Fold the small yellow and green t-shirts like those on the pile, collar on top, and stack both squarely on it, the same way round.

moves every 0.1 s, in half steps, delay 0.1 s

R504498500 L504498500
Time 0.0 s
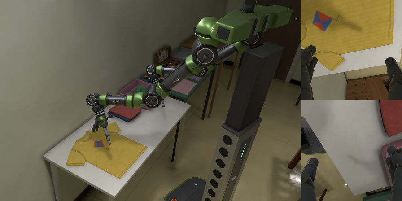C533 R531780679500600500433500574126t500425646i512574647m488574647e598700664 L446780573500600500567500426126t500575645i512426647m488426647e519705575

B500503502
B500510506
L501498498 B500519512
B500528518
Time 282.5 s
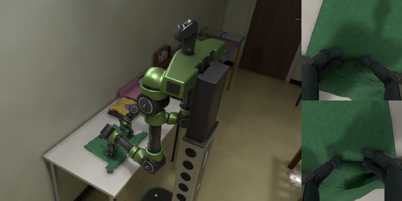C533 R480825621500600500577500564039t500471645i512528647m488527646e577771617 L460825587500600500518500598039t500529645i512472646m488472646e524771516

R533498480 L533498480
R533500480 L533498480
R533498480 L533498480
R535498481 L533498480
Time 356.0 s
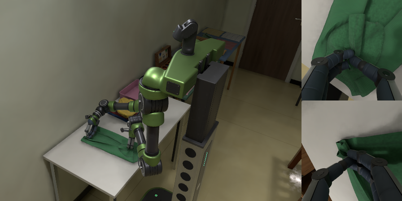C533 R416822618473585454552553567000t500498643i512500646m488499645e518753633 L489820594487597478506523597000t500504641i512495645m488494644e520770507

R509500513505500498500 L504502502503500499500
R512500517506500496500 L505502503504502497500
R515498520506500496500 L505504504506502496500
R512498521506500496500 L505504504506502496500
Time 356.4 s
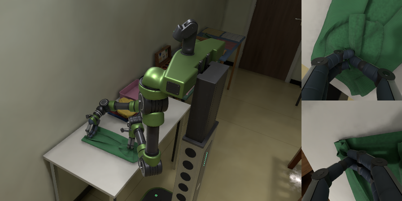C533 R417822620475586456553550569000t500498643i512500646m488499645e519754633 L489820595488597479507522597000t500504641i512495645m488494644e520770507

R511498518506498496500
R509498513 L504502502504502497500
R507498508503500499500
hold
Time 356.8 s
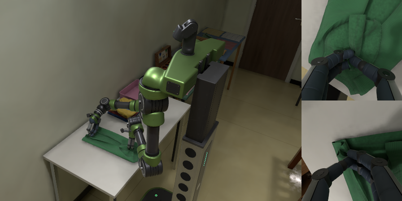C533 R419822623476588459553547570000t500498643i512500646m488499645e520754634 L490821595489598482508519598000t500504641i512495645m488494644e521770507

hold
hold
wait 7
R500498500503500499500t500514492i500488493m500489494 Lt500489495i500510495m500510495
R500496500505500498500t500500498i500502498m500503499 L503498499t500500499i500500499m500501499
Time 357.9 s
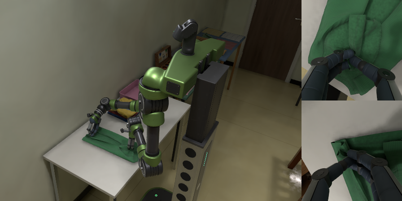C533 R419822623476588459553547570000t500498643i512500646m488499645e520755634 L490821596490598482508519598000t500504641i512495645m488494644e521770506

R498494499509500495500t500485502i500515501m500515501 L503496499503500499500t500511503i500490501m500491501
R498494499512500493500t500483502i500513500m500514500 L503496499504500497500t500515504i500487502m500488502
R498494499518500491500t500483503i500514501m500514502 L502496501506500496500t500515504i500488502m500488502
R499496497518500489500t500491501i500511500m500511501 L502498501506500496500t500507502i500494501m500494501
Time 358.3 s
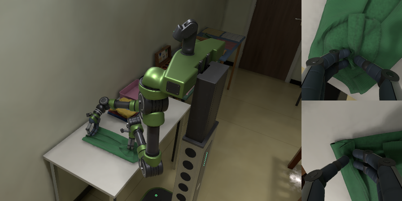C533 R418822624479591464555541573011t500484645i512512646m488512646e520755633 L490821596491598483509517598013t500516644i512486646m488485646e521770506

R497496496520500490500 L502498501506500496500
R497496496520500490500i500504500 L502498501506502496500t500499500
R497496496520500490500 L500498500509502495500t500499500
R495496496521500488500 L500498500509502495500
